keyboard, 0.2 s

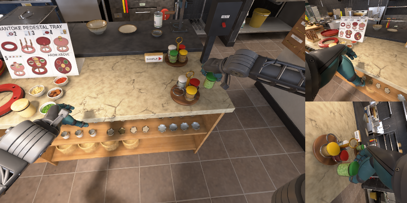R 287 462 526, 38 85 36, -68 0 73, 49, tips 15 13 125, 24 76 125, 6 77 125, -10 41 58. L -284 453 286, 30 85 43, 76 5 -65, 84, tips 15 3 125, 23 -96 125, 7 -96 125, -10 -40 66. Head -41 52. Camera 626, 0 78 62, 100 0 0

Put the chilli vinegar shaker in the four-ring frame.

R> a40 r16 s17 e3 x15 ring 0 1 -2
